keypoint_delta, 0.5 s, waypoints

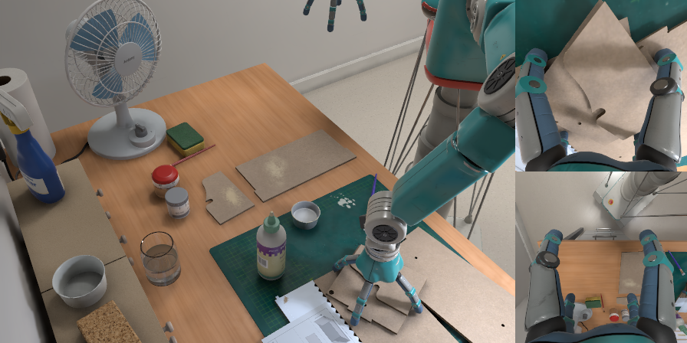R 187 583 1183, 0 100 0, -25 0 -97, 126, tips 0 -73 123, 72 0 123, 0 72 123, -72 0 123. L 220 847 545, 6 100 -1, 58 -3 81, 126, tips 0 87 114, 87 0 114, 0 -87 114, -87 0 114. Camera 1610, -1 69 72, 100 1 0

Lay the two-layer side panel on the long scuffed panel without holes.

R500500500 L501499501498501500500498498t500492505i488500506m500510506r510500506
